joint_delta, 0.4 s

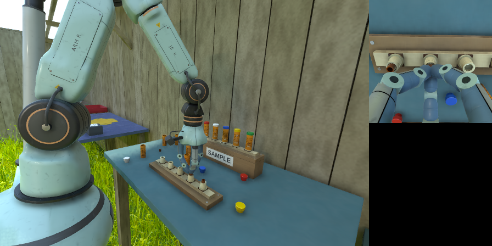R joints 25 9 132 5 33 -90, 298 -145 75, -1 0 -100, 49 87 0, 0, tips 0 -6 147, 6 4 148, -7 4 147. Torso joints 280. Base. Camera -57 -517 346, 64 74 -22, 76 -65 2

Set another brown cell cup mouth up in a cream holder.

R499519501503480498515t500517490i478487485m519488486 B500500500
